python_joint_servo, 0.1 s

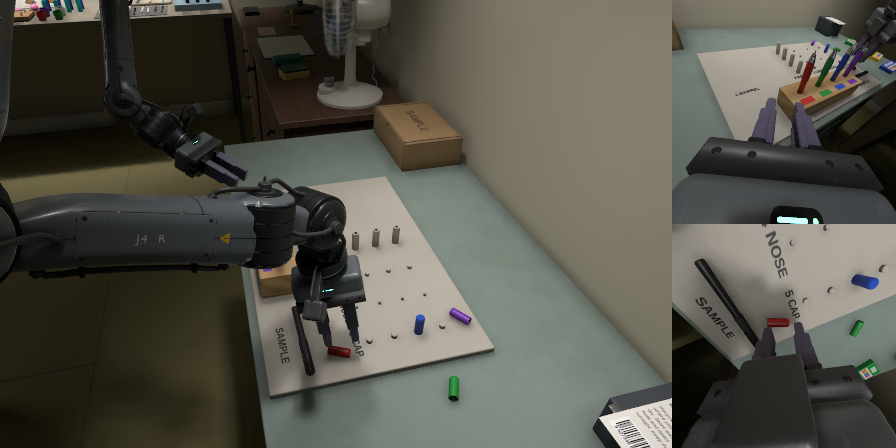R joints -24 23 -18 104 -9 -67 -48, 283 -251 844, 17 -8 -98, 98 -11 18, 30. L joints -22 45 -74 87 49 24 -150, 152 174 878, 77 -55 -34, -58 -81 0, 25. Torso joints 638. Base. Camera 176 -724 1409, 17 78 -60, 98 -20 0
right.servo_j([-0.419, 0.395, -0.314, 1.817, -0.153, -1.166, -0.838])
right.gripper.move(0.030)
left.servo_j([-0.385, 0.792, -1.296, 1.517, 0.863, 0.414, -2.624])
left.gripper.move(0.025)
torso.move(0.638)
base.move(0.000, 0.000, 0.000)

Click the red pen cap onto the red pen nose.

right.servo_j([-0.358, 0.590, -0.633, 1.831, 0.221, -1.067, -1.248])
left.servo_j([-0.385, 0.794, -1.296, 1.521, 0.864, 0.413, -2.625])
torso.move(0.637)
